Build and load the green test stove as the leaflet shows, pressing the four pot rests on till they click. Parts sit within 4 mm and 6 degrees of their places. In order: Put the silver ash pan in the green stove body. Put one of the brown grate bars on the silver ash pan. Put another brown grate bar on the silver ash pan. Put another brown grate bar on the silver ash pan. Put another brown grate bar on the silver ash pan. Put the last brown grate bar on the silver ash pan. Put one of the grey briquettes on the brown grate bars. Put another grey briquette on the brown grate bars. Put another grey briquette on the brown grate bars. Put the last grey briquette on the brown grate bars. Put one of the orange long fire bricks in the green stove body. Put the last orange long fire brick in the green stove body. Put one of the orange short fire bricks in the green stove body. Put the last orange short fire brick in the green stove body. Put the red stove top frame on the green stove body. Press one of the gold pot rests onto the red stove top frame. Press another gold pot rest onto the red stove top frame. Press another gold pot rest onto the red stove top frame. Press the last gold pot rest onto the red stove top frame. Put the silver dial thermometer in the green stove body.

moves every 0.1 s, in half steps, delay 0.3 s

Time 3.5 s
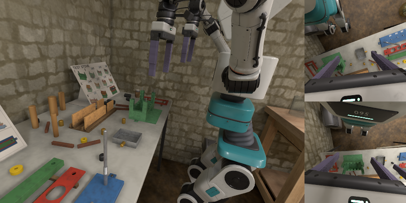C521 R549515458500600500457500410128e593461518 L511525399500600500457500410128e544467332

hold
R500494500 L500494500
R500480500e500482500 L500480500e500482500
R500464500e500464500 L500464500e500464500
R500458500e500456500 L500458500e500456500
R500460500e500458500 L500462500e500458500
R500470500e500464502 L500470500e498466498
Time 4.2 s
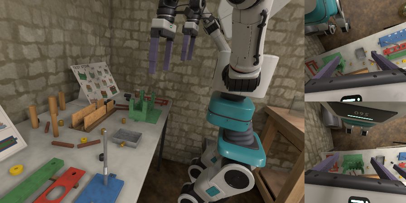C521 R549511458500600500457500410128e593459518 L511522399500600500457500410128e545466332

R500486500 L500486500e498482498
hold
R500500500 L500500500
hold
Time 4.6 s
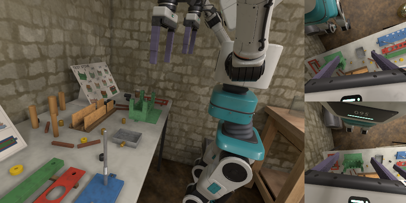C521 R549504458500600500457500410128e593450518 L511514399500600500457500410128e544456332

hold
R509512519500496500500
R516526540500492500500
R525538561500490500500
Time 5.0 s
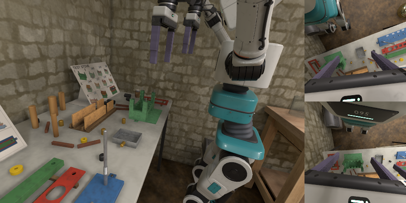C521 R549504458500600500457500410128e593450518 L511514399500600500457500410128e544456332

R531544574500488500500
R534548580500486500500e543536573
R534550580500484500500e548540570
R534550580502484498500e548546566
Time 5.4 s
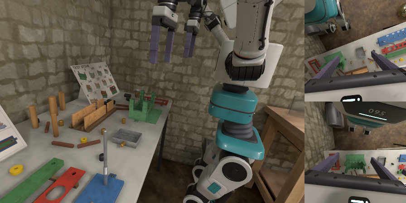C521 R553510468500600500462500407128e596453526 L511514399500600500457500410128e544456332

R534550582502486498500e551550561
R534550582502486500500e557552559
R534550580500486500500e560554552
R534550580500486500500e563558546
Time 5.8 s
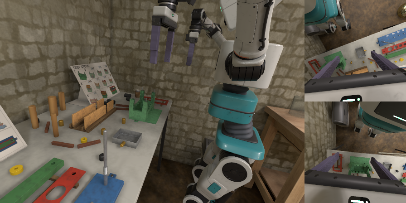C521 R561521486500600500474500404128e606463543 L511514399500600500457500410128e544456332

R534550580502486500500e566558539
R531548578502486498500e565556531
R531544574502486498500
R524536557502490500500
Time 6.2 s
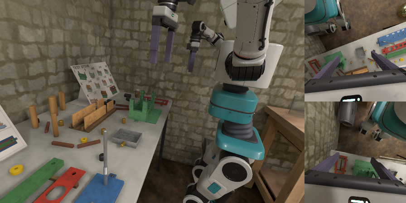C521 R568533504499600499485499401128e620475555 L511514399500600500457500410128e544456332

R515524538502494500500
R509512519502496500500
R503504506
hold
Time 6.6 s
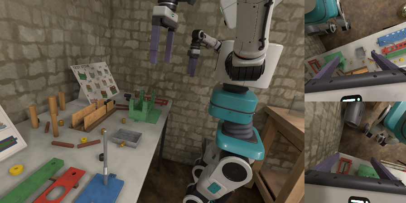C521 R574541518500600499493499400128e634487560 L511514399500600500457500410128e544456332

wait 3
L500500498
L497500494500498500500
L495500491502494502500
L492498485502490502500e512502488
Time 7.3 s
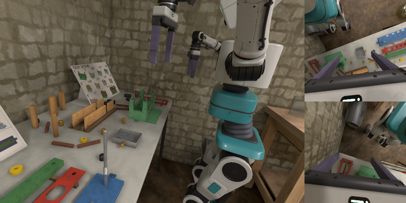C521 R575543520500600500495500400128e636489561 L511514399500600500457500410128e544456332

L491498479502488502500e516502486
L488498475504486501500e516506482
L488500471504484501500e517510477
L487502467504482501500e521512475
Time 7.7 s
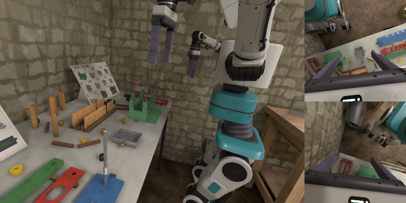C521 R575543520500600500495500400128e636489561 L510514397499600501461501408128e546457331

L487504463506478501500e522516471
L486504460508476501500e524520468
L486506458508476501500e526524468
L488510457510476501500e526528466
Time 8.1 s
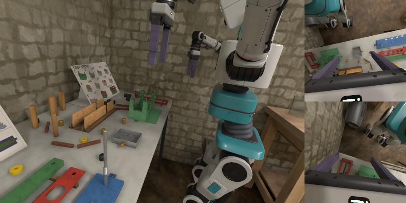C521 R575543520500600500495500400128e636489561 L508514391498600504472504404128e549459326

L490514459510474499500e524532466
L490520459512474496500e522536467
L490524461512476496500e520540467
L493528467513476494500e516544469
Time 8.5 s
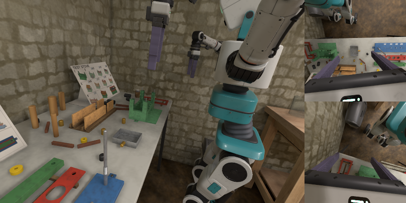C521 R575543520500600500495500400128e636489561 L505515382496599512490511401128e555465318

L494534475513476492500
L495538480513478492500
L496540488515480492500e503556477
L497542496515484490500e495560480
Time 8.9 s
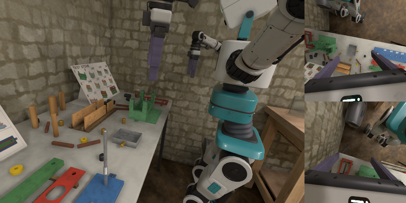C521 R575543520500600500495500400128e636489561 L503521373496598521510522403128e559474310

L497546506512486488500e486556488
L496546515510488488500e484554490
L499544524510492488500e479554495
L500544530510494488500e474552500
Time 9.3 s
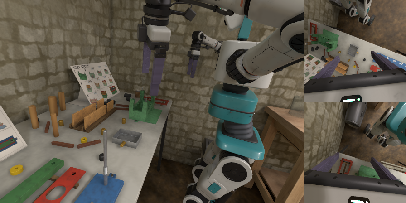C521 R575543520500600500495500400128e636489561 L502529371499595533526532409128e560487305

L499542536509496489500e468546504
L500538542505498489500e463538509
L502534546501500490500e459532512
L502530546499502492500e458524516
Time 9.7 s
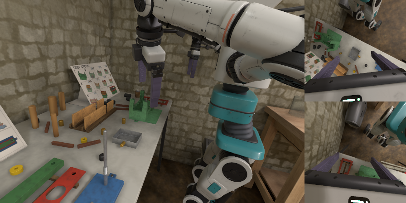C521 R575543520500600500495500400128e636489561 L502538375504592540535536414128e556498304

L504528546497502492500
L504526544495502495500
L504522540494504497500e459510524
Re500496498 L501520536492504497500e463492523
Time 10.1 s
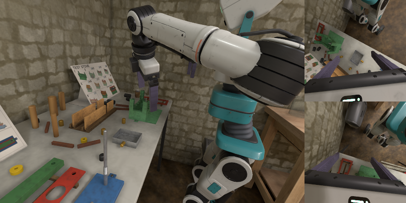C521 R575543520500600500495500400128e636489561 L502547386512590543539535415128e547506307

Re500498498 L500518530488502500500e467482523
L498516529486502502500e465476527
L497514525482502503500e466468529
L496510515482500504500e473468524
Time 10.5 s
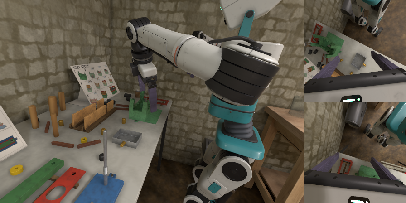C521 R575543520500600500495500400128e636489561 L503552394516591538538530412128e538508312

L495510505485500506500e481470521
L492508499485500506500e484474516
L489504495485498506500e486474516
L491504493485496506500e490468516
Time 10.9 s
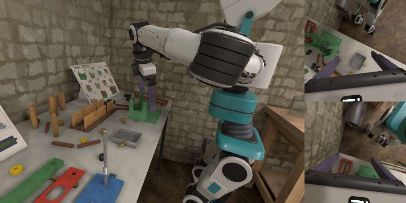C521 R575543520500600500495500400128e636489561 L502555399515595527537520409128e531502318

L489502491485496508500e494468513
L488500488487496508500e496472513
L488498486489496506500e499470510
L488498486489496506500e499476508
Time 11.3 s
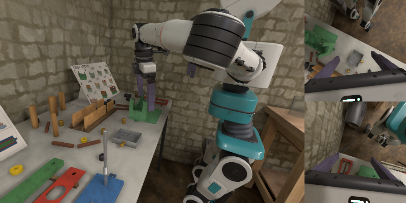C521 R575543520500600500495500400128e636489561 L500557398510598515537511408128e528495321

L490498487491496507500e501478508
L492498487491496505500e503480504
L492496489493496505500e501484506
L493498491494498503500e502488502
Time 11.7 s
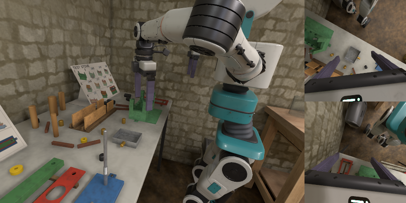C521 R575543520500600500495500400128e636489561 L497556395504600506540504408128e527489324

L495498495496498503500e502490502
hold
L500500498
hold
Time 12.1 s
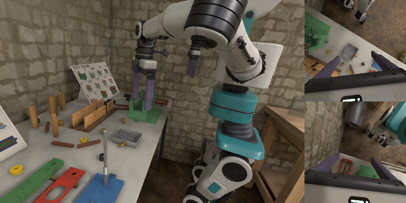C521 R575543520500600500495500400128e636489561 L496556393501600501542500409128e528485325

hold
L500502500500498500500
L494514497500488500500
L485528494500476500500e492522499
L479536493500468500500e490532497
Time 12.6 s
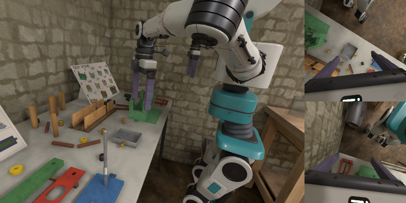C521 R575543520500600500495500400128e636489561 L495556392500600500543500410128e528485325

L477538491500464500500e490536497
L477538491500462500500e492532497
L479540491500464500500
L477540491502464502500
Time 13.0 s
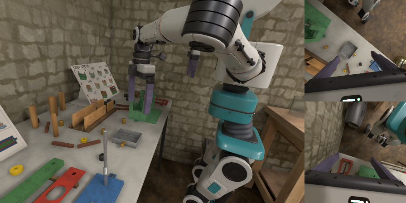C521 R575543520500600500495500400128e636489561 L492561391500600500557500418128e527489325

L476538489500464502500
L476538489500464500500e494522501
L477540491500464500500e492522503
L479544491500464500500e493514505
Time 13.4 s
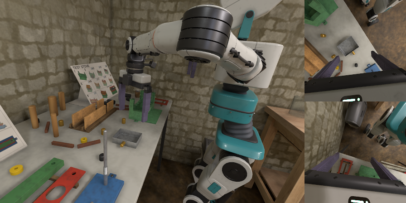C521 R575543520500600500495500400128e636489561 L487570389500600500578500437128e525494325

L479550491500466500500e491506509
L483566494500472502500
L487578496500480502460
L494570497500490500460
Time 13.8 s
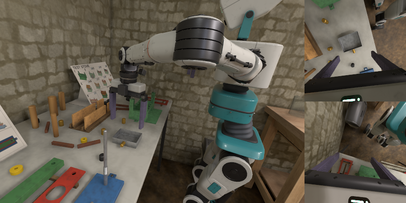C521 R575543520500600500495500400128e636489561 L482579387501600500592499461128e523498326

L498550500500498500460
L500526500
hold
L500500500502500500460
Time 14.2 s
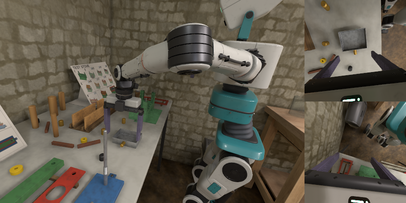C521 R575543520500600500495500400128e636489561 L479594386501600500597499477128e520501329

L500498500502500500460
L500498500500500500467
hold
hold
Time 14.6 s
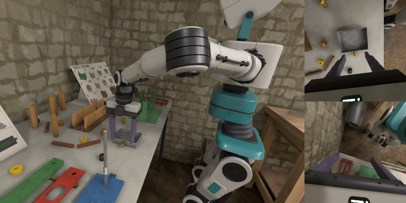C521 R575543520500600500495500400128e636489561 L479598386500600500597500476067e520502329

hold
L502522502
L502542502
L502544500e495520505
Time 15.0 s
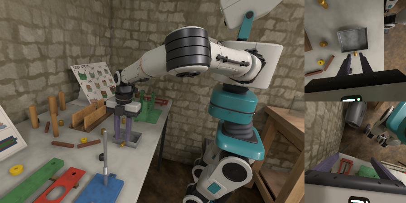C521 R575543520500600500495500400128e636489561 L479597386500600500597500476034e520502329

L500536500e496524503
L500522500e500518498
hold
hold
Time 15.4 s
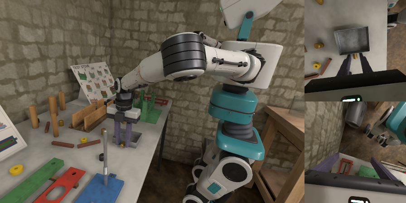C521 R575543520500600500495500400128e636489561 L480605386500600500597500476034e519505331

L500500500500500500466
hold
hold
hold
hold
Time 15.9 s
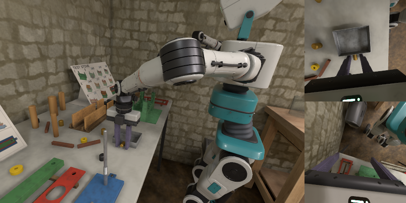C521 R575543520500600500495500400128e636489561 L480607386500600500597500476034e518507331

hold
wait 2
L505486505500496500500
L512474510500488500500
L523478521500478500500
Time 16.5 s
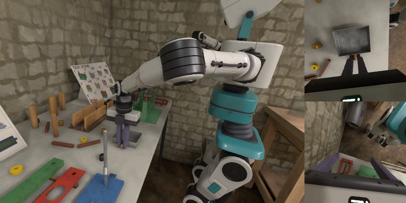C521 R575543520500600500495500400128e636489561 L480607386500600500597500476015e518507331

L534490528500468500500
L539496531500464500500
L539498533502464500500
L539500533502466500500
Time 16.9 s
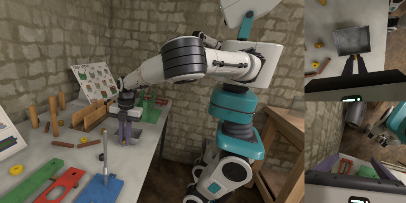C521 R575543520500600500495500400128e636489561 L482604389500600500599500485015e519506330

L539500533502466500500
L539500533502464500500
L537500533500464500500e487492520
L539500533500464498500
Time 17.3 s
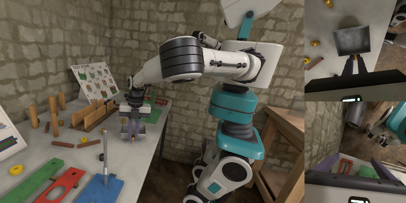C521 R575543520500600500495500400128e636489561 L491603396500600500599500513015e518506332

L537498533502464500500
L539500531502464500500
L539498531502464500500
L539498533500464500500
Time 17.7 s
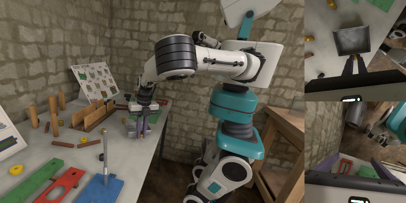C521 R575543520500600500495500400128e636489561 L500603403500600500592500539015e515505336

L539500533500464500500
L539500533500464500500
L539498533502464500500
L539500533502464500500e487502534
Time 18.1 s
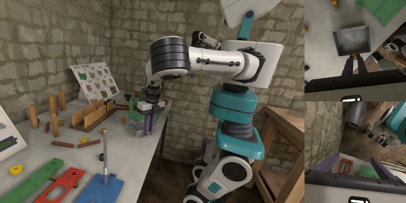C521 R575543520500600500495500400128e636489561 L508603410500600500578500563015e512506341

L539500535500464500500
L538498541500464500500
L541498549502464500500
R500500500 L543500563502466500500
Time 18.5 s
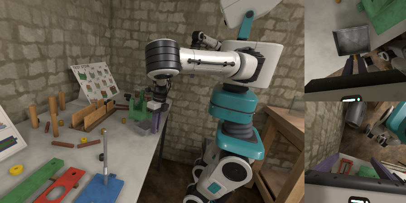C521 R575543520500600500495500400128e636489561 L517603417500600500558500582015e509507348

L543500577500470500500
L539498591500480500500e487506605
L532500598502490500500
L526498599502496500500
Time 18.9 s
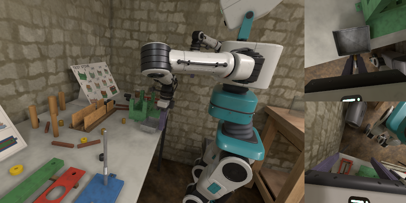C521 R575543520500600500495500400128e636489561 L526603428500600500534500594015e505510361

L524498600
L522500600
L519502594
L504508570
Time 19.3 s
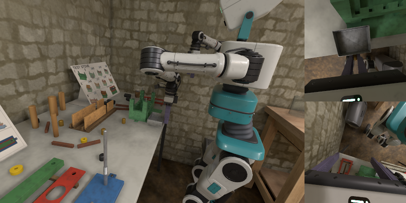C521 R575543520500600500495500400128e636489561 L533603449500600500524500597015e504512385

L490512544
L489508520
hold
L500500500
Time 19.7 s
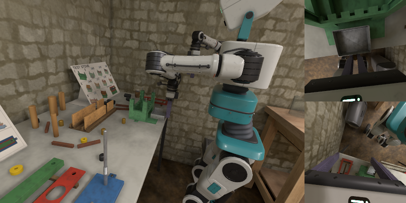C521 R575543520500600500495500400128e636489561 L537604469500600499524501597015e508516403

hold
hold
L494500499500498502500
L490502501
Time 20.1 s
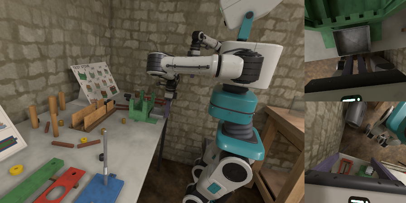C521 R575543520500600500495500400128e636489561 L536605472500600500524500597015e509517404

L488502502
L488502502500500502500
L488500502
hold
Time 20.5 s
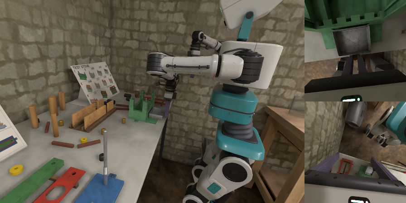C521 R575543520500600500495500400128e636489561 L535606472499600501523500597015e508517404

L496498501
hold
hold
L481500507
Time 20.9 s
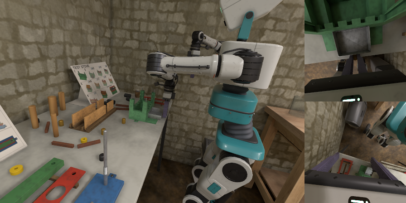C521 R575543520500600500495500400128e636489561 L532606472499600501523500597015e508517404

L459500512
L447500513
L441500514
L443500514
L449500511
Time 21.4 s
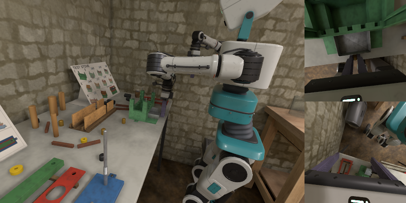C521 R575543520500600500495500400128e636489561 L528606473499600500523500597015e508517404

L461500510
L473500508
L486500504
hold
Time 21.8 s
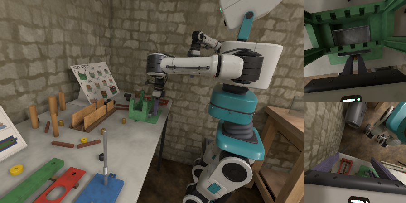C521 R575543520500600500495500400128e636489561 L516606476499600500523500597015e508518404

hold
L498500500500500500513
hold
hold
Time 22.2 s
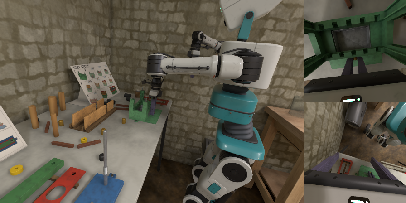C521 R575543520500600500495500400128e636489561 L512606477499600501523500597015e509518405

hold
hold
hold
L500476500e498480498
L500446500
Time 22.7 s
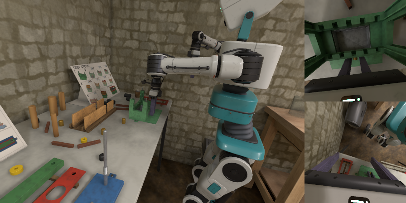C521 R575543520500600500495500400128e636489561 L512606477499600501523500597028e509518405

L500418500
L502404500
L500396500
L497394496500498498500
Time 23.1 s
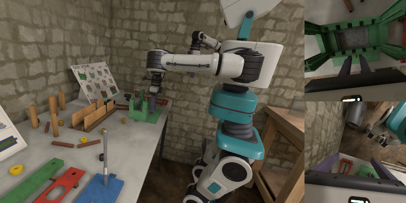C521 R575543520500600500495500400128e636489561 L512598477499600501523500597028e508514404

L490402485500496498500
L480414471498492500500
L463442451498486500500
L450472432500482498500
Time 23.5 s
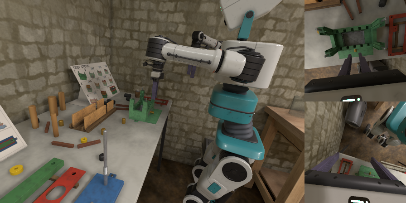C521 R575543520500600500495500400128e636489561 L512575476499600501522499598028e507502402

L442500421500480498500
L440518418498480500500
L438528416498478500500
L438530418500478500500
